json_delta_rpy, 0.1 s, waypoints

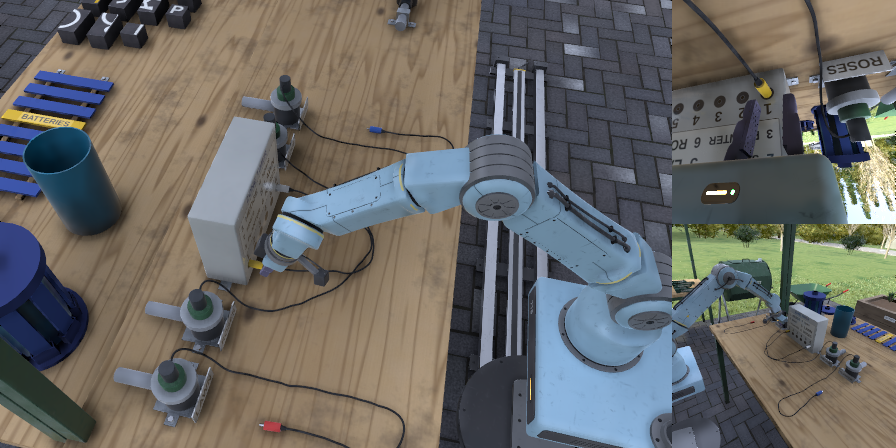R 735 58 94, 40 1 -92, -2 100 0, 28. Camera 502 574 1018, 11 -57 -81, -98 -22 2

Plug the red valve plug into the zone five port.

{"arm": {"position": {"x": -31.5, "y": 88.0, "z": 1.4}, "rotation": {"roll": -0.1, "pitch": 0.2, "yaw": 0.2}}}
